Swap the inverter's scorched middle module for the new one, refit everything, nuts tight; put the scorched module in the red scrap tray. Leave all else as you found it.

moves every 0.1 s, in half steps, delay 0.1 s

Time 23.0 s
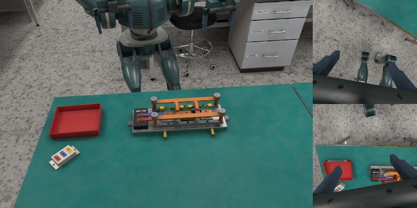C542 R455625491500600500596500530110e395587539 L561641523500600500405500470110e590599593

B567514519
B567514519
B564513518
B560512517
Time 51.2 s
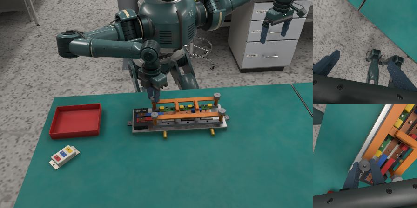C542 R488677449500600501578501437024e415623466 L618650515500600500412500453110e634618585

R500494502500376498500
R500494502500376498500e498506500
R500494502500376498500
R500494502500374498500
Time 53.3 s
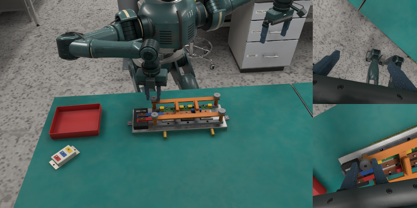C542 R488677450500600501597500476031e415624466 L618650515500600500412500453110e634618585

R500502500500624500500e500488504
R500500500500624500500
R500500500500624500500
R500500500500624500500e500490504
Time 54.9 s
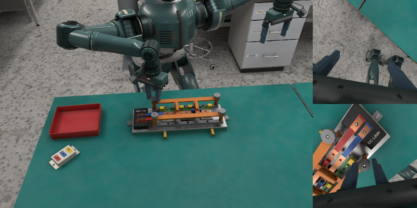C542 R488677450499600499422500562031e416614468 L618650515500600500412500453110e634618585

R500500500500526500500
R500498500500436500500
R498498502500386500500e496512498
R498498502500374500500
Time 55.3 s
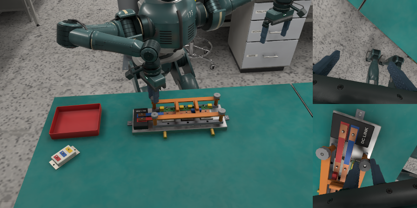C542 R488677449499600499438500578025e416614468 L618650515500600500412500453110e634618585

R500498502500372500494
R500498502500374500500e498512496
R498496502500374500500
R498496502500374500500
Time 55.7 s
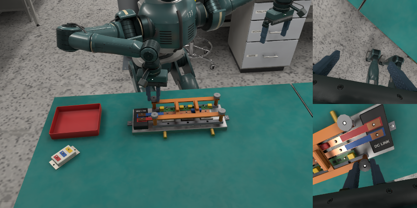C542 R488677449500600499400500501025e416617468 L618650515500600500412500453110e634618585

R498496502500374500500e498510498
R498496502500374500500
R498496502500374500500
R498496502500374500500e498508498
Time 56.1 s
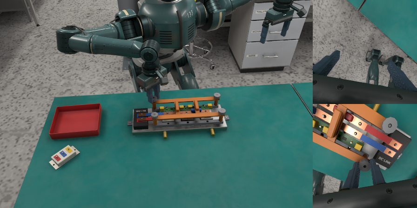C542 R488677449500600500428500430025e415619467 L618650515500600500412500453110e634618585

R498494502500374500500
R498494502500374500500
R498494502500372500500e498508498
R498494502500374500500
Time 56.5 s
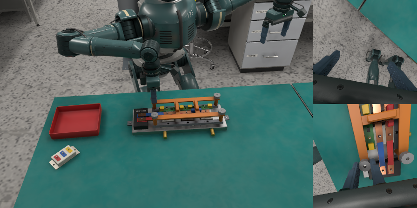C542 R488677449500600500520500402025e415621466 L618650515500600500412500453110e634618585

R500498502500376500500
R500500502500376500500e498510498
R498500500500376500500
R500498500500376500500
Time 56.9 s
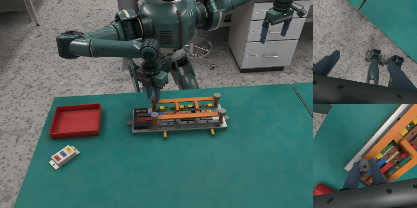C542 R488677449500600500589500455025e415623466 L618650515500600500412500453110e634618585

R500500500500376500500e500506498
R500500500500376500500
R500498500500376500500
R500498500500384500500e500506498
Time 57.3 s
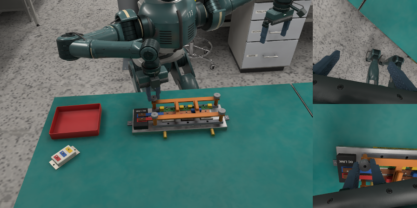C542 R488676449500600500595500531025e415625465 L618650515500600500412500453110e634618585

R500500500500426500500
R500500500500472500500
hold
R500500500500500500500
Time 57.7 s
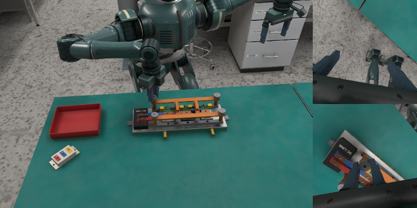C542 R488676449500600501556500583025e415626465 L618650515500600500412500453110e634618585

R500498500
R500486500
R496474500500504500500
R480468497500526500500
R464472492500552500500
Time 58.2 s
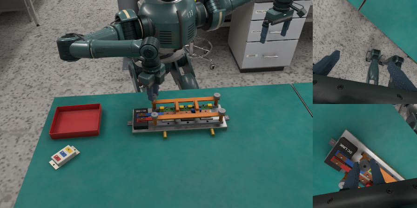C542 R488674449499600501556500583025e415625465 L618650515500600500412500453110e634618585

R450488489500580500500
R446506489500598500500e458510530
R448518489502606500500e460512530
R452520490502608500500e464512528
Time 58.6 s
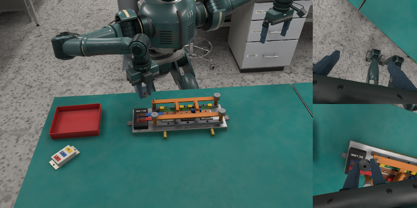C542 R479671448500600501590500543025e408626470 L618650515500600500412500453110e634618585

R456522492500608502500
R458522492500610502500
R460522492500610500500
R460522492500610500500
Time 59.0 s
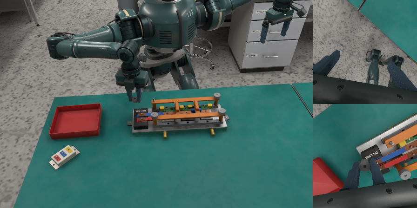C542 R469675446500600501594500467025e401630475 L618650515500600500412500453110e634618585

R460524492500608500500
R460526490500610500500
R460528490500610500500
R460530492500608500500
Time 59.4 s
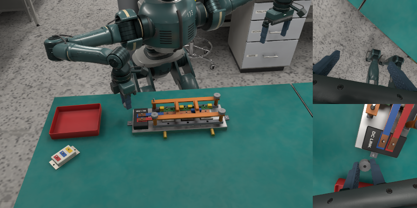C542 R461680444501600500543500410025e396634481 L618650515500600500412500453110e634618585

R460536492502608500500
R460542492502604502500
R466548492500584502500
R478548495498556500500
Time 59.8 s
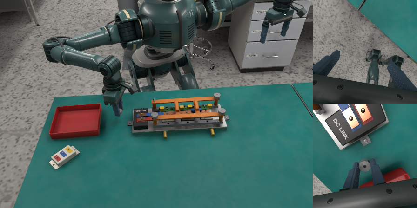C542 R453688442500600501467501405025e392639486 L618650515500600500412500453110e634618585

R490538497500526500500
R496524500500508500500
R500510500
R500502500500500500500
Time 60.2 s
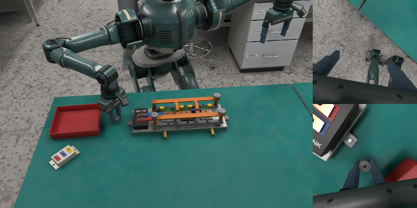C542 R449696442500600500444500417025e390641488 L618650515500600500412500453110e634618585

R500500500
hold
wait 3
R502502498
hold
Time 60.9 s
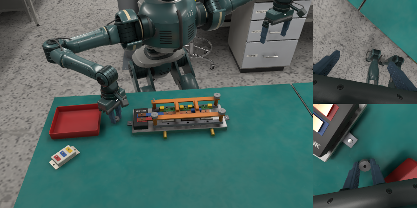C542 R449696442500600500444500417025e390641488 L618650515500600500412500453110e634618585

hold
hold
R500500500500500500513
R500498500
